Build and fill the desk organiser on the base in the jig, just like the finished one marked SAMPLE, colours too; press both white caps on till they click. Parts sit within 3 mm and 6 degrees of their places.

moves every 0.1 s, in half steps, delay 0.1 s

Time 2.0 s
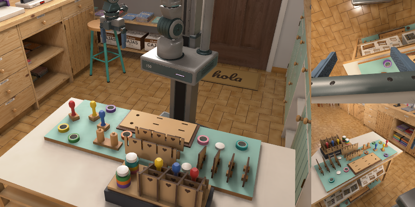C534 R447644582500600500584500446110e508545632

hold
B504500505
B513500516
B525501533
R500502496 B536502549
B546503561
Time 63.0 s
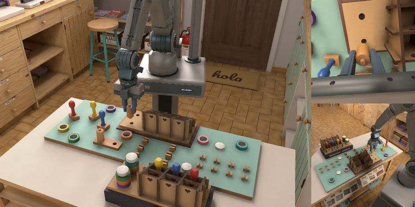C534 R474681502500600499593500464027e496553554

R526508559
R512506531
hold
R500500500
hold
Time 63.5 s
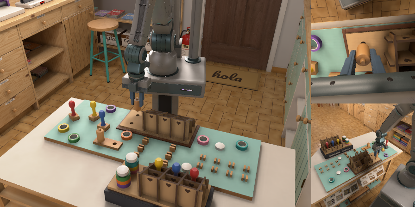C534 R478683512500600500593500464027e498551558

R500502500
R500516500
R500528498500502498500
R500528498
R500520500
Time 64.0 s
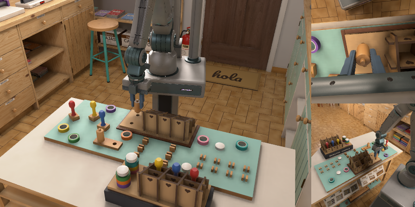C534 R479687512501600500593500463027e496553554

R500516500
R500516500
R500514500
R500510500
hold
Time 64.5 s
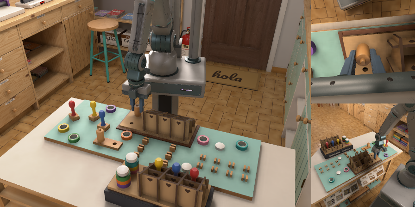C534 R478691512500600500593499464027e495554551

hold
R500504500500500500513
hold
hold
hold
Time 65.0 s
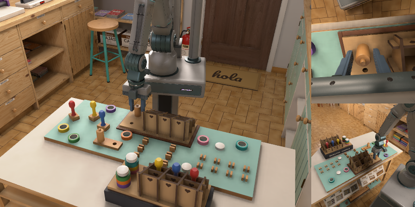C534 R478691512500600500593500464040e495555550

hold
hold
R500474500
R498448498
R487432485
R472432466500498500506
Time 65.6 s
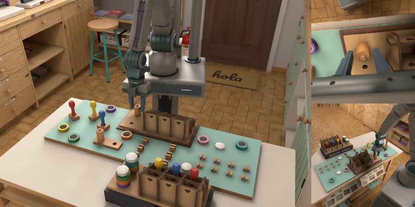C534 R478684512500600500593499463040e497551557

R455446445
R444464433
R437482426
R437490424
R437496424
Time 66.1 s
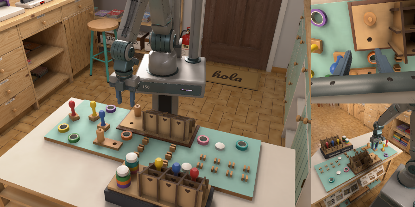C534 R465674495501600500593499464046e492555551

R437502422
R437510422
R439514425
R450516439
R463518456
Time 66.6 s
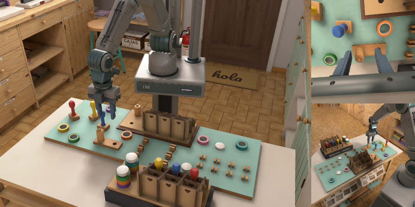C534 R449676475501600500593499464046e484566536

R481512477
hold
hold
hold
R500528498
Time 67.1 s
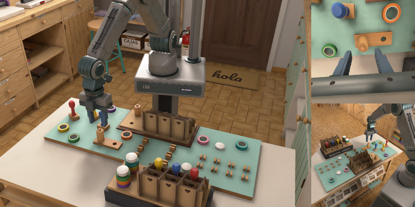C534 R445678471501600500593499464046e482568533

R500556498e498524472
R500566500e496528470
R500554500e493524476
R500534502
R500518500500500500460
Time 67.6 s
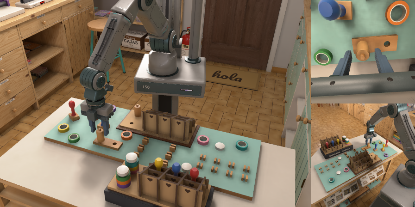C534 R445690471501600500593499464046e480574527

R500508500500500500460
R500504500500500500465
hold
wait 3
R502478502
R509458510
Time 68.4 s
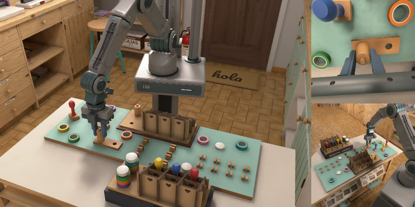C534 R445691471501600500593499464027e481574528

R532456532
R557470555
R572482566
R574490570
R574494570
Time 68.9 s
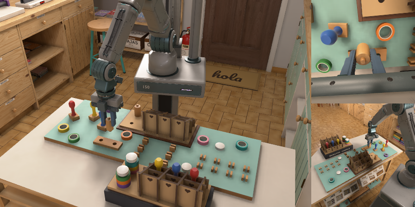C534 R457683483500600499593499464027e489562539

R570496568
R560498559
R545500543
R523500523
R508500508
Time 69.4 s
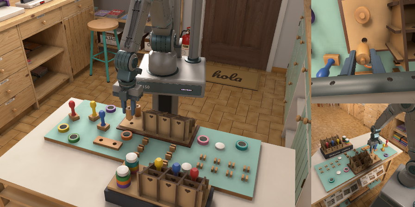C534 R473682497500600500593500464027e496555549

hold
hold
R498514498
R498528498
R498528498
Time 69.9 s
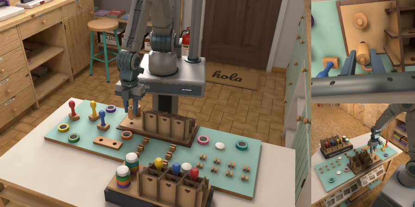C534 R473684497501600500593499464027e495557546

R500520500
R500516500
R500516500
R500512500
R500510500
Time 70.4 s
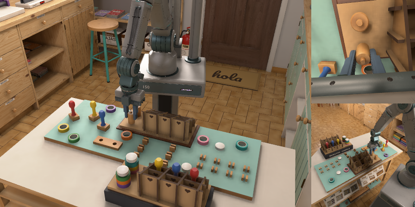C534 R473690497501600500593499464027e494558543

hold
hold
R500502500500500500513
hold
hold
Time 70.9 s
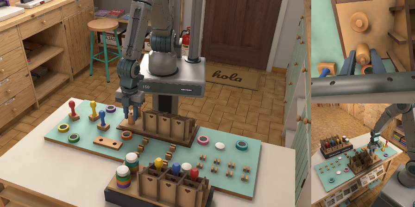C534 R473690497500600500593500464040e494559543

hold
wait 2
R500474500
R496448502500502500500
R478428505500508502500
R457426511500516500504
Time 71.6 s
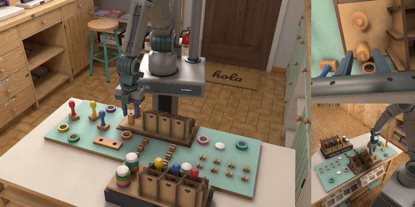C534 R472684498500600500593500463040e496555549

R431440514500520500500
R413458519500522500500
R403472520500520500500
R401480520500520500500
R399488522502520500500
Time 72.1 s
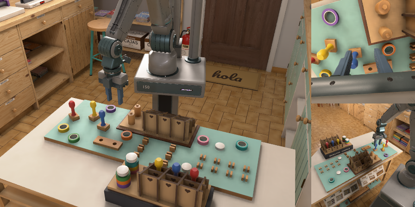C534 R452671502500600499585499447044e490553555

R399492522502520500500
R397496520500520500500
R399498522500520500500
R399502522500520502500
R403506520500520502500
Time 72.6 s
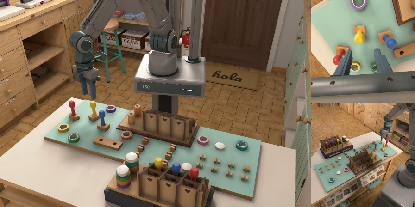C534 R425669508501600500574499432044e479558551

R419508517500520500500
R439508514500520500500
R466504508
R490500503500504502500
hold
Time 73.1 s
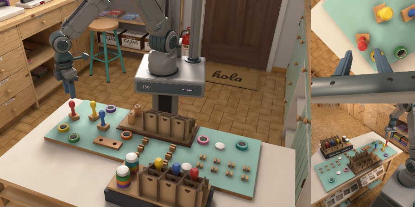C534 R409671511501600500563500422044e471562548

hold
R500524498
R498548498
R498558498
R500552500
